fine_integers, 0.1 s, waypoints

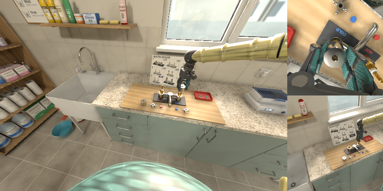R 776 -188 166, -1 -1 -100, -23 97 -1, 43. Base. Camera 134 13 612, 74 12 -66, 16 -99 0
77571,-18837,16575,3631,-31115,122,4310,0,0,0

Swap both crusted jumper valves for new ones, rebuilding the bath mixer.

77509,-18751,14993,1494,-31358,79,3344,18,4,4
